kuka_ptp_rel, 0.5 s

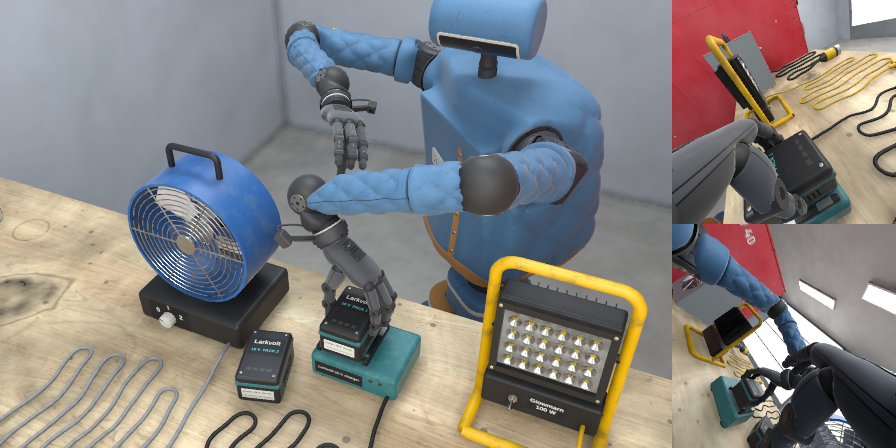R joints 107 35 -86 126 -122 20 -149, 411 87 236, 29 61 -74, -2 77 64, 96, tips 17 -11 122, 29 104 124, 6 105 125, -18 105 121. L joints -50 144 51 95 -74 109 4, 500 350 109, 14 14 -98, 70 -71 0, 70, tips 17 -5 124, 28 -91 125, 6 -92 125, -17 -91 121. Torso joints 306. Camera 778 1162 943, -24 -77 -60, -95 32 -3

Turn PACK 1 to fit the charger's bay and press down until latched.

L: PTP_REL {A1 -0.94, A2 0.08, A3 -0.53, A4 0.21, A5 -0.48, A6 -1.20, A7 0.48}
L: GRIP(55.2)
